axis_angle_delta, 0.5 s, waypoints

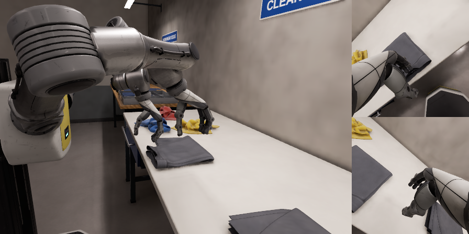R 540 -298 1012, 0 0 -100, 100 8 0, 69, tips 12 9 134, 25 94 135, 7 94 136, -12 94 132. L 427 -100 936, -37 3 -93, -93 8 37, 60, tips 12 -13 134, 25 -89 135, 7 -89 135, -11 -89 131. Base. Camera 260 -918 1227, 33 91 -24, 94 -33 3

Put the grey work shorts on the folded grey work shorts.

right position: 0.0 0.0 0.0; rotation: -0.42 -0.41 -0.81 0.2; gripper: 6.9; thumb: 0.0 0.0 0.0; index: 0.0 0.0 0.0; middle: 0.0 0.0 0.0; ring: 0.0 0.0 0.0
left position: 0.6 0.5 1.7; rotation: 0.92 0.33 -0.24 0.3; gripper: 6.0; thumb: 0.0 0.1 0.0; index: 0.0 0.0 0.0; middle: 0.0 0.1 0.0
base: -0.1 0.0 0.0
